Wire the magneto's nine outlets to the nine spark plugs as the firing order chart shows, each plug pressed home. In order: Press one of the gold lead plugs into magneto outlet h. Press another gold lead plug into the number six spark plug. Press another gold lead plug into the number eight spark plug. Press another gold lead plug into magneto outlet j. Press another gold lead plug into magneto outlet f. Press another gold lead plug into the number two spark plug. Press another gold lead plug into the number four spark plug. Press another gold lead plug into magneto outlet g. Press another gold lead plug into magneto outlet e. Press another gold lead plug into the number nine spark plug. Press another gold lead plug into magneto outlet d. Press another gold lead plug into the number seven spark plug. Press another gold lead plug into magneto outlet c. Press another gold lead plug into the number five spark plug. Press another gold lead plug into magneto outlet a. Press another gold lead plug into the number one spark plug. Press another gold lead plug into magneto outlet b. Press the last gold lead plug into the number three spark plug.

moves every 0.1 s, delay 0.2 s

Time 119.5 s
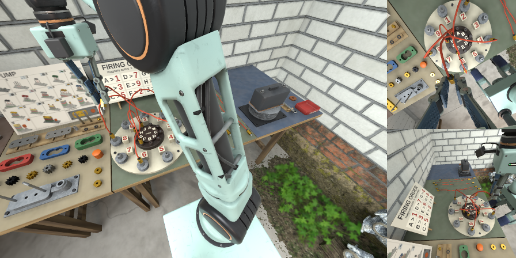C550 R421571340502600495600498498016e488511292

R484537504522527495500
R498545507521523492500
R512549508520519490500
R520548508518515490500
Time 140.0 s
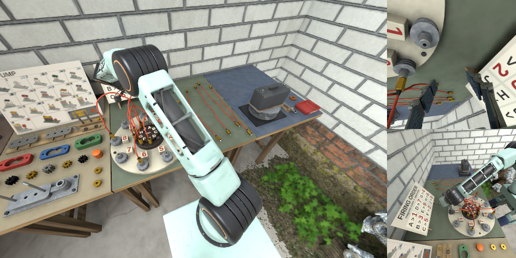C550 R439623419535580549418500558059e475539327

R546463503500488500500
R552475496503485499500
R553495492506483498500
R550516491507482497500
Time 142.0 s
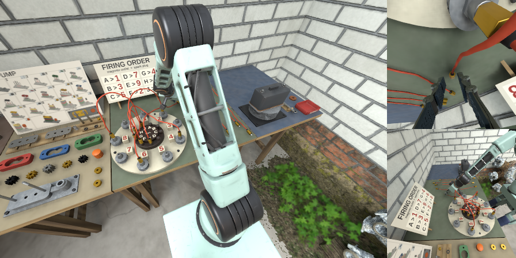C550 R474638426513581557402500522032e497526326

R497502505487510504500
R498505504489508504500
R499507503494505502500
R501507503
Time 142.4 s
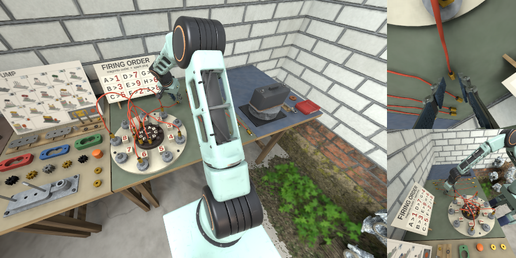C550 R473638428515591538407500537032e502533335

R501509504
R502511505
R502510504
R501508502
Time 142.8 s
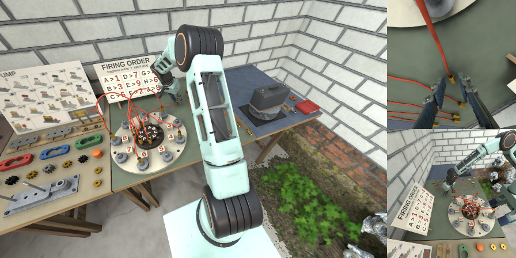C550 R473642430515592536408500538032e502536338

R501504501
R500502501500500501468
hold
R500502500500500500500
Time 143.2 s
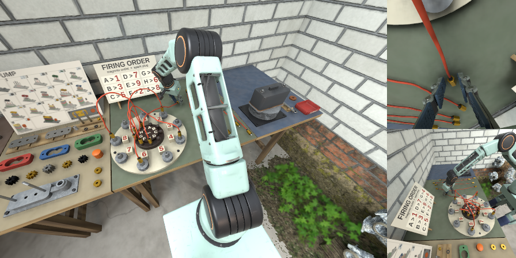C550 R474644430515592537408500538031e502537339

R499501500
hold
hold
hold
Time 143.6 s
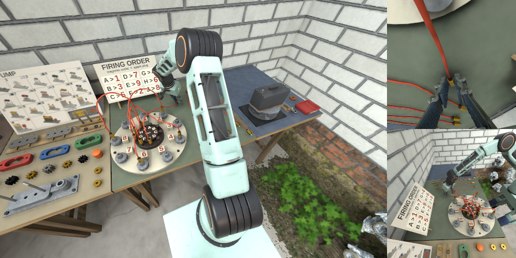C550 R474644430515592537408500538016e502537339

hold
hold
hold
R497489498498501501500
R492478495496502502500
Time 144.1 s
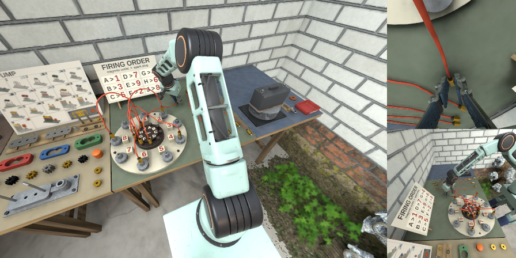C550 R474644430515592537408500538016e502537339

R482472490492504503500
R472475483488507505500
R463477478484508507500
R458477473482509510500
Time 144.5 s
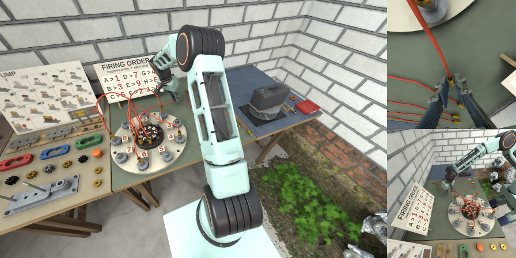C550 R468635427512595528409499542016e502537339

R457479470480509511500
R457481469480508512500
R457484469480508513500
R458486469480508515500
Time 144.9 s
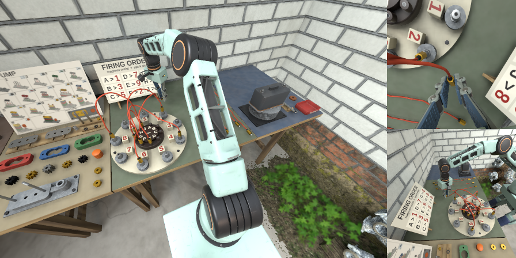C550 R450625415500600500416500554016e498545343

R458489469479507516500
R458491469479507516500
R460495470480507516500
R463497470482507516500
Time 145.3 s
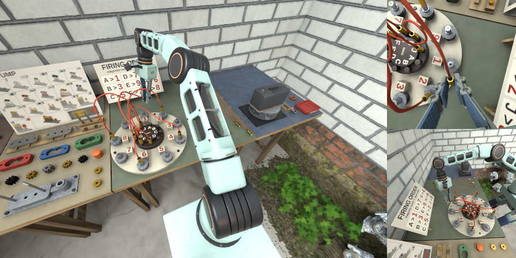C550 R431619401477593472422500563016e495554348

R470500472484506515500
R475503473486506513500
R480506477489506511500
R485509480492505508500
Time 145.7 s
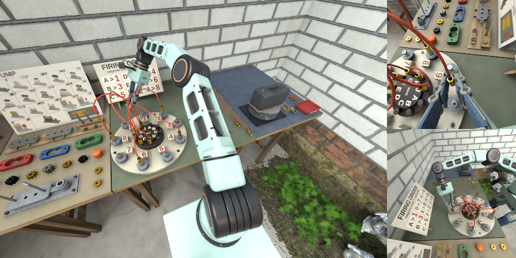C550 R416618388454575453428500570016e500557351

R489511486496503505500
R493512491498501503500
R497507496
hold
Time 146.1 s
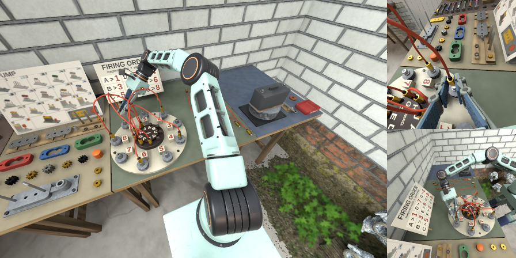C550 R410621381444564448432500574016e505557352

R500500500
hold
R500501500
R501506500
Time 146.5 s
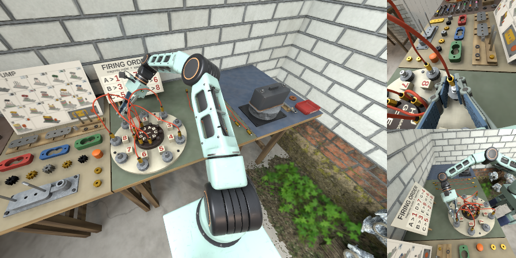C550 R410622380443564448432500574016e505558352

R501511500
R500510500
R500507500
R500507500
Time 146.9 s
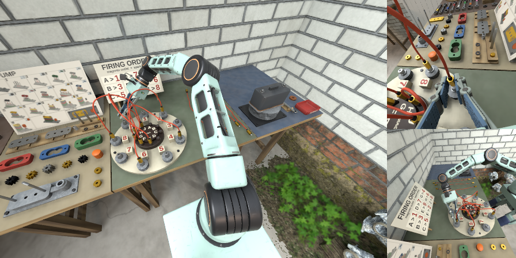C550 R410626380443564448432500574016e505559352

R500509500501501499500
R500513500
R501518500502500498500
R501522500502500496500
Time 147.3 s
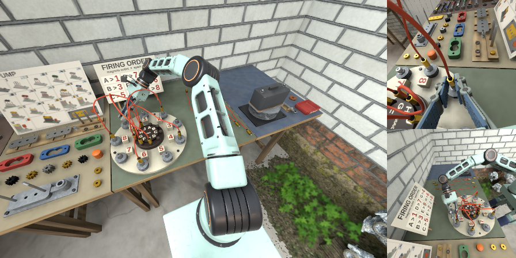C550 R409628380443564449433499574016e505559353

R501524499502500495500
R502521500
R502521500
hold
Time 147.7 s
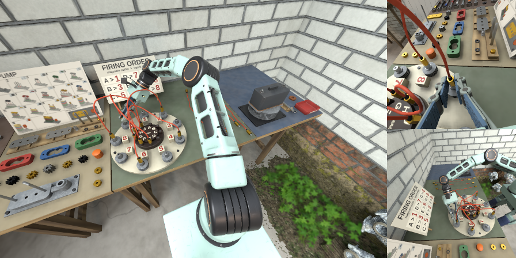C550 R409629381443565450433499574016e504560354

hold
R501510500500500498500
R500500500499500499500
R500498500
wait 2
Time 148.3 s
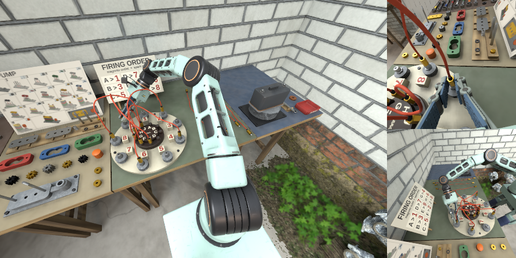C550 R410629380443565449433500574016e506559352

R500498500500500500510
R500498500500500500508
hold
hold
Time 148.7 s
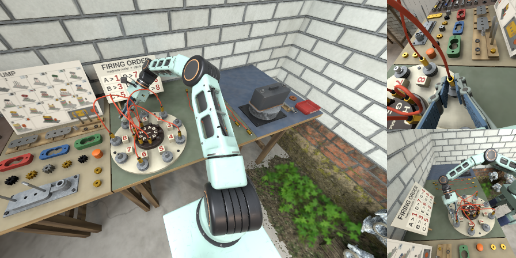C550 R410628380443565449433500574021e505559352

R504498504500501500500
R510492510
R516486519502502498500
R520482528505504494500
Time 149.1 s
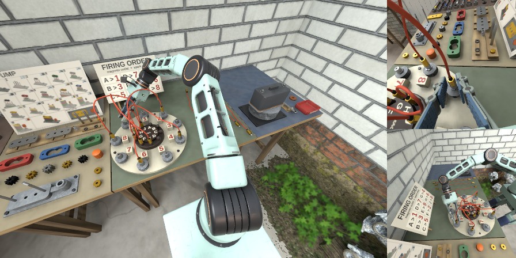C550 R411627381443565450434500575024e506558352

R523480536507506491500
R526482542510509487500
R529485541511512484500
R534486535511514483500
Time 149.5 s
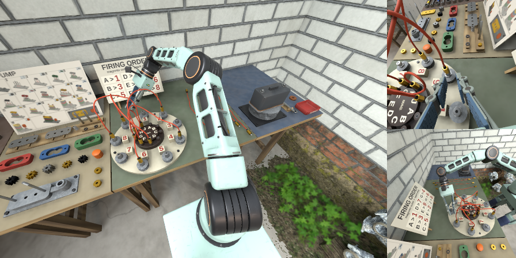C550 R420620395447575460440500580024e505554350

R539488529510516483500
R542489523509517482500
R544491518508517481500
R544493512506518481500
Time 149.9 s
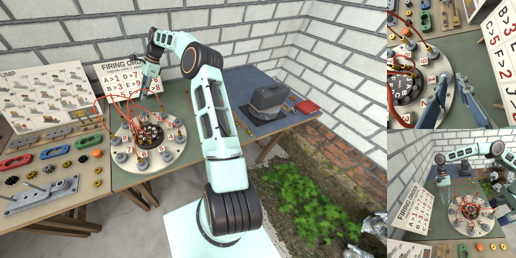C550 R436614409462591483459500591024e505543344

R545496505505519480500
R545500498503518480500
R544503491502518480500
R544506486501519480500
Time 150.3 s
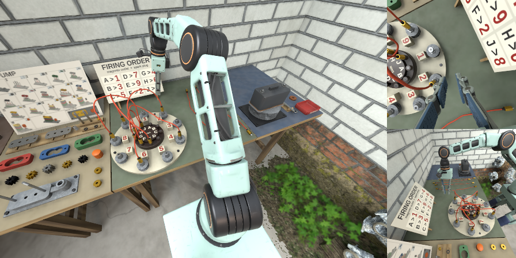C550 R456611413488599498486500599024e504533336

R543508479499520481500
R541510475497519482500
R540512473496518482500
R539513470495519482500
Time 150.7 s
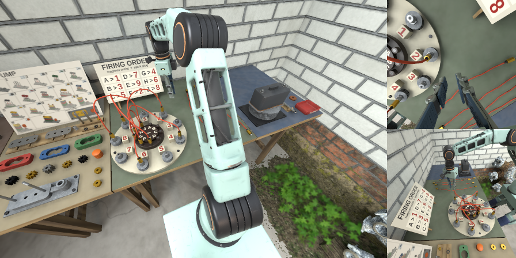C550 R475614406516599498516500599024e501528330

R539514469493519483500
R538514470492518484500
R538516470491519484500
R538517470490519485500
